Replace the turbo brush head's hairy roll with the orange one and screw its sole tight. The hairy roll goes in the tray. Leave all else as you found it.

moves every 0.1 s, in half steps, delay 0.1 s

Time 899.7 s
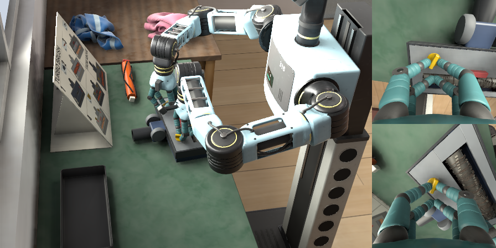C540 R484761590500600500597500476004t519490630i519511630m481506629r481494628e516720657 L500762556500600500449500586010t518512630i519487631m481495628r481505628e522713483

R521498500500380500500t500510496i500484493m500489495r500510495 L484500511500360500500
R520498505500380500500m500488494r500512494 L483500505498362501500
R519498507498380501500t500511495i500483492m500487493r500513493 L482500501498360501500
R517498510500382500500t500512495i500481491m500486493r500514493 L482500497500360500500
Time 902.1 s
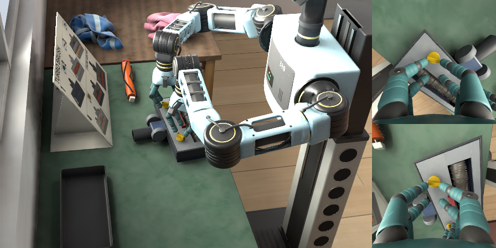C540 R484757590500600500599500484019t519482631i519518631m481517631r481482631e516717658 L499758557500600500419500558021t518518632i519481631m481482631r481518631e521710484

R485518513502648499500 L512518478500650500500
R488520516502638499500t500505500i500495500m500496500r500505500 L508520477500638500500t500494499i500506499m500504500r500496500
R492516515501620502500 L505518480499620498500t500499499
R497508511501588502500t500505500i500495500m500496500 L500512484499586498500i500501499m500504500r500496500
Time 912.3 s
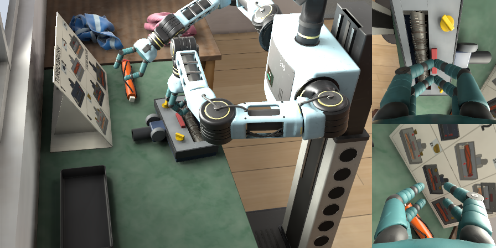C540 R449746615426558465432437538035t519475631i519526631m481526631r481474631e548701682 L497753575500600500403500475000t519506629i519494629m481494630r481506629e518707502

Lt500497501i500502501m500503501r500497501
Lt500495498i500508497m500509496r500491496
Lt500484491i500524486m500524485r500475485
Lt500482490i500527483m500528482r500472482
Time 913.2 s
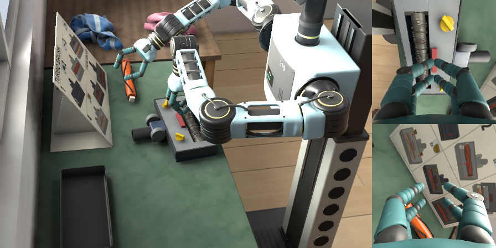C540 R449746615426558465432437538035t519475631i519526631m481526631r481474631e548701682 L497753575500600500403500475000t519509629i519493629m481493630r481507629e518707502

Li500487502m500487502
Lr500506501
Li500498500m500498500r500502500
L501504498t500503500i500497500m500497500r500503500
L501520498t500502500
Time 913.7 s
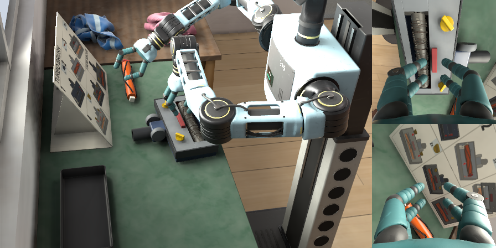C540 R449746615426558465432437538035t519475631i519526631m481526631r481474631e548701682 L497753575500600500403500475027t519522631i519479631m481479631r481521631e518707502

L501538498500498500500
L501548498
L501548498i500501500m500501500r500499500
L501538498i500501500m500501500r500499500
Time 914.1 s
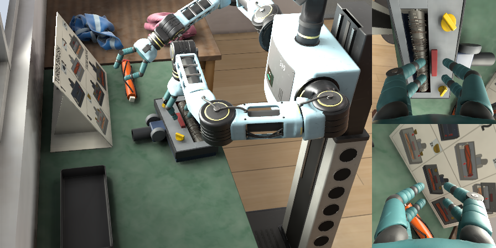C540 R449746615426558465432437538035t519475631i519526631m481526631r481474631e548701682 L497759575500600500403500474031t519524631i519476631m481476631r481524631e519710502

L503530497
hold
hold
hold
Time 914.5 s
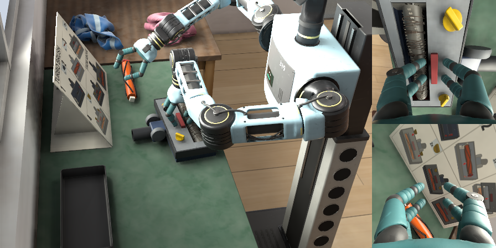C540 R449745615426558465432437538035t519475631i519526631m481526631r481474631e548701682 L497763575500600500403500474030t519524631i519477631m481477631r481523631e519712502

Lt500496500i500506500m500505500r500496500
hold
Lt500496500i500506500m500505500r500496500
Lt500496500i500506500m500505500r500496500
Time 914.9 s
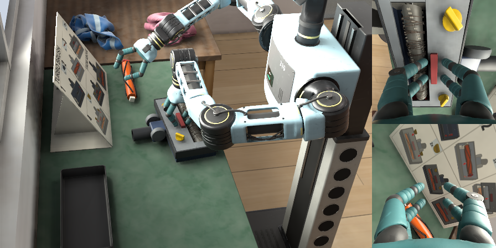C540 R449746615426558465432437538035t519475631i519526631m481526631r481474631e548701682 L497764575500600500403500474023t519521631i519482631m481481631r481521631e519712502

Lt500496500i500506500m500505500r500496500
Lt500496500i500506500m500505500r500496500
Lt500496500i500506500m500505500r500496500
Lt500496500i500501499m500505500r500496500
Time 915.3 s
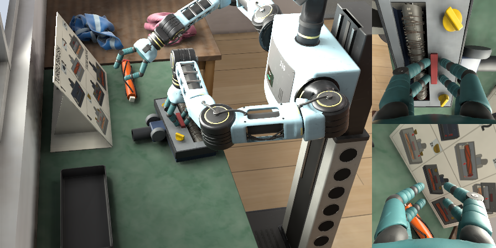C540 R449745615426558465433437538035t519475631i519526631m481526631r481474631e548701682 L497763575500600500403500474014t519517631i519487632m481486631r481517631e519712502

Lt500496500i500500499m500501500r500496500
L501502498t500496500r500501500
Lt500495498i500513495m500511495r500491497
Lt500485493i500529485m500528485r500476488
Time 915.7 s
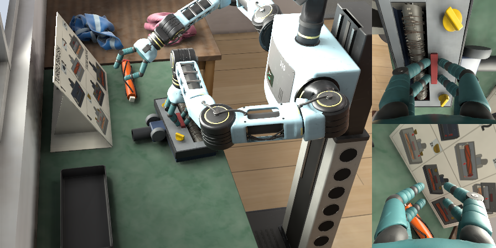C540 R449746615426558465432437538035t519475631i519526631m481526631r481474631e548702682 L497763575500600500403500474011t519514631i519486631m481487632r481515631e519712502

Lt500476486i500540472m500540472r500464476
Lt500475485i500541470m500540470r500462473
L501500498i500539471m500539471
L501494498500498500500r500463474
L501488498
L501486498
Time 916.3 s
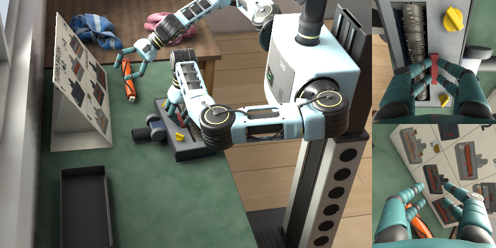C540 R449746615426558465432437538035t519475631i519526631m481526631r481474631e548702682 L497764575500600500403500474007t519512630i519489631m481489631r481513630e519712502

L502484499
L502486499
L502484499
L502470499
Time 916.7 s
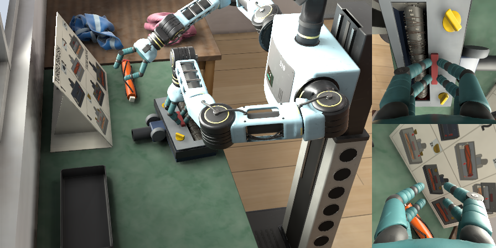C540 R449746615426558465432437538035t519475631i519526631m481526631r481474631e548701682 L497762575500600500404500474007t519512630i519489631m481490631r481513630e519711502

L504456499
L504450499
L503452497
L501460498
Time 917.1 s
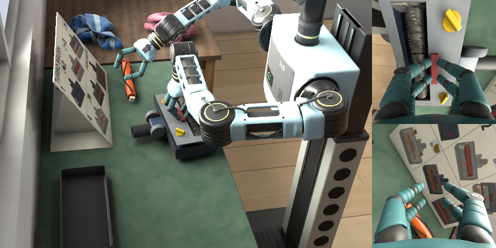C540 R449745615426558465432437538035t519475631i519526631m481526631r481474631e548701682 L497756575500600500404500474007t519512629i519489631m481490631r481513630e519708502

hold
L502492499
hold
L504504499
